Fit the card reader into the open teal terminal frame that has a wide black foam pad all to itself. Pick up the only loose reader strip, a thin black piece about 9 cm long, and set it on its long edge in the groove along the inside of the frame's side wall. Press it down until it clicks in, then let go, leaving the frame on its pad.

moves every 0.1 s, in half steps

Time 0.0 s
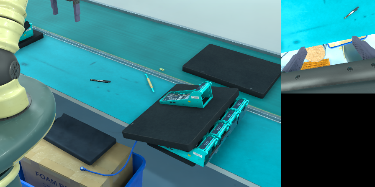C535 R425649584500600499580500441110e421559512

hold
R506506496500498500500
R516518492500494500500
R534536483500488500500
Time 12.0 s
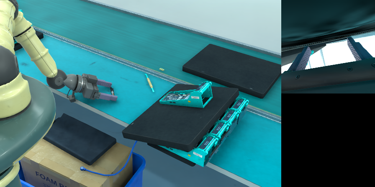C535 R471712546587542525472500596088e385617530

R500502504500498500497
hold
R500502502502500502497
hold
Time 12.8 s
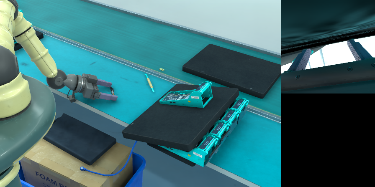C535 R471712546587542525473500596088e385617530

R502474496502512510500
R508456494500524516500
R510448490500534522500
R512448488505540528500
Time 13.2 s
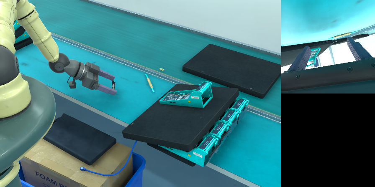C535 R473702545584553508492496600088e390602530

R514452486507544530500
R520456484509544530500
R524458484513544530500
R528460483515546528500
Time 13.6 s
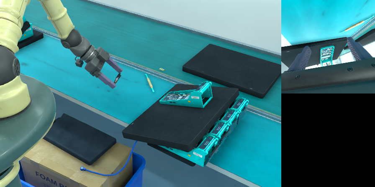C535 R477693541569571488527490596088e410582526

R530460483517546528500
R534464485519546526500
R538466483520546524500
R540470483524544522500
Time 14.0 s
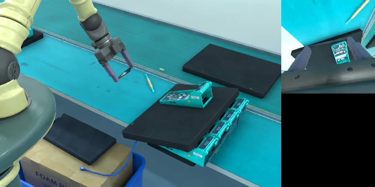C535 R484685538549585479560485578088e432569517

R542472485526544519500
R542474485528544517500
R546478485528544515500
R548480487530542511500
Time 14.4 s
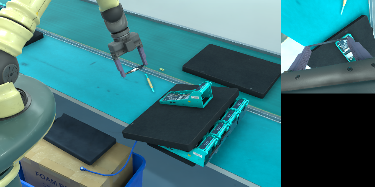C535 R494680535532594485584480550088e448562506

R550482487532542507500
R552484487532542505500
R556486485532544503500
R560488485534544499500
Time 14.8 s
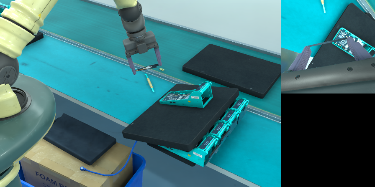C535 R506677532526597499596474515088e458559496

R560492485534542495500
R560496485532542491500
R562500485530542489500
R564504485530542485500
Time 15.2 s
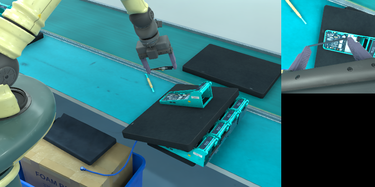C535 R519676529534593512592469477088e461558493

R566510483528540483500
R564522483524536484500
R558534483518530484500
R542534489510518490500
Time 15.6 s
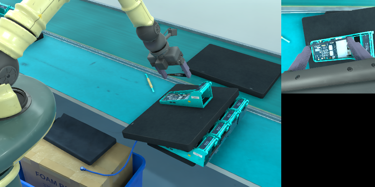C535 R532682525548586516579465450088e462566499

R524526494504506494500
R512514496502502498500
hold
hold
hold
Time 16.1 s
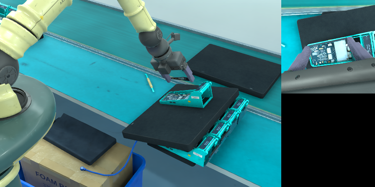C535 R535685525550585516578465448088e463570501

hold
R502510496500500498500
R504522492
R506532488498500498500
R508534486
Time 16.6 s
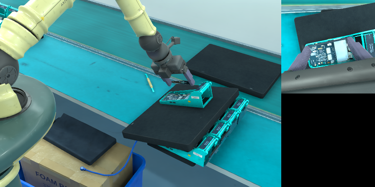C535 R535689523551585516577463448088e464573503

R508532490498500498500
R508526492
R506518500
R506510502
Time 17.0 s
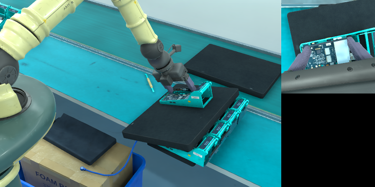C535 R537695522551584515577462448088e466579504

R504506502
R504504504
hold
hold
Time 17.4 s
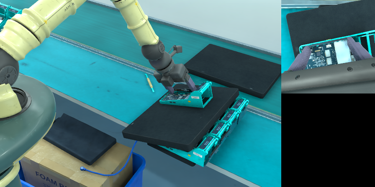C535 R538696522552584515577462448088e466580505

R500500500
hold
hold
R500500500500500500503
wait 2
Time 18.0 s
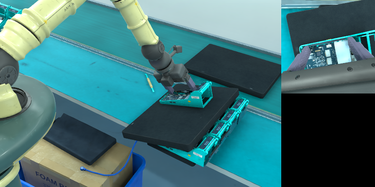C535 R538696522552584515577462448091e466580505

hold
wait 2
R500494500498502502500
R498488502496504504500
R496484502486506508500
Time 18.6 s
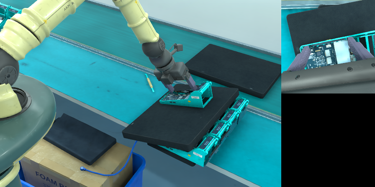C535 R538695522550586511576462448091e466579504

R494484502478510512489
R496490502478510510500
R498496500482510508481
R498500500482510510500
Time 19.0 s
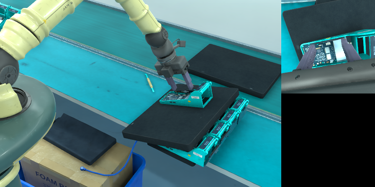C535 R537693523544590496576460448061e464580506

R498498500480510510483
R498498500480510510500
R498500500480510510497
R502508496486506508500
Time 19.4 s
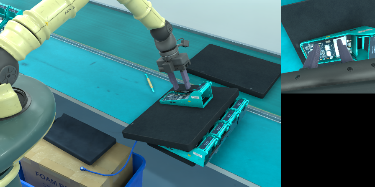C535 R537693523535591478575459448041e465585508

R504514496494504504500
R504516496
R504512498
R504508498
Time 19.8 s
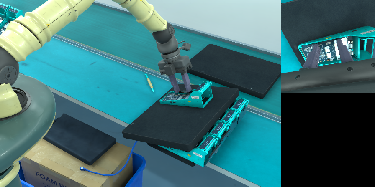C535 R537695522534591477575459448041e467588508

R504504496
R506504496
R508506496498500500500
R508508494
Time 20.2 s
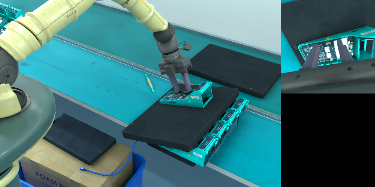C535 R538696522533591477575460448042e467589508

R508510494
hold
hold
R506502496
R502492496500500496509
